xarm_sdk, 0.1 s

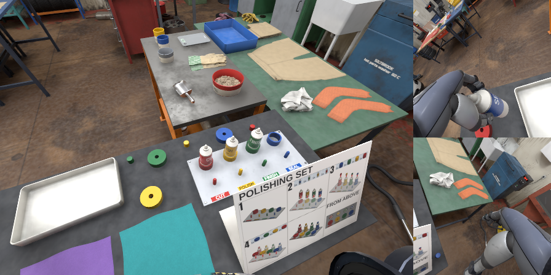R 290 -559 1262, 0 0 -100, 79 -61 0, 96, tips 15 -12 123, 21 106 124, 4 106 125, -13 107 122, -28 104 102. L 361 626 1085, 0 0 -100, -82 -57 0, 38, tips 15 -19 124, 24 -72 125, 5 -71 125, -10 -43 56, -22 -42 51. Base. Head -6 51. Camera 126 -7 1505, 62 -6 -78, -10 -99 0
right.set_servo_cartesian([290.3, -558.8, 1262.4, 179.9, 0.2, 52.4])
right.set_gripper_position(850)
right.move_thumb(15.0, -12.0, 123.1)
right.move_index(21.1, 105.6, 124.2)
right.move_middle(4.0, 106.3, 125.3)
right.move_ring(-12.5, 106.7, 121.6)
right.move_little(-28.1, 104.4, 102.2)
left.set_servo_cartesian([360.7, 626.4, 1085.0, 179.9, 0.2, -55.6])
left.set_gripper_position(333)
left.move_thumb(14.5, -18.9, 124.3)
left.move_index(23.8, -72.3, 125.3)
left.move_middle(5.4, -70.7, 125.3)
left.move_ring(-10.0, -43.2, 55.7)
left.move_little(-21.8, -41.6, 51.1)
base.move(0.0, 0.0, 0.0)
head.move(-5.7, 51.4)

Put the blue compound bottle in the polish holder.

right.set_servo_cartesian([290.2, -559.2, 1262.3, 179.9, 0.1, 52.4])
left.set_servo_cartesian([372.0, 578.6, 1091.9, 179.8, 0.1, -61.6])
left.set_gripper_position(203)
left.move_thumb(16.5, -40.8, 119.3)
left.move_index(22.4, -60.5, 122.5)
left.move_middle(5.4, -60.4, 122.1)
left.move_ring(-10.4, -42.6, 55.9)
left.move_little(-21.3, -41.2, 51.3)
